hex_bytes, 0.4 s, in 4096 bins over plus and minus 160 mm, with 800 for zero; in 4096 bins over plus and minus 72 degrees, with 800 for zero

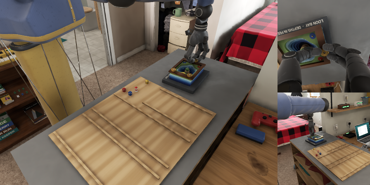R 293 498 880, 0 100 1, 82 -1 57, 7, tips 0 -17 158, 15 6 159, -15 20 160. Camera 1438, -2 63 78, 100 4 0

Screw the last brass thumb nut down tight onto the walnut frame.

8058037FB8007FAC8AFFF800800800800800800800800800
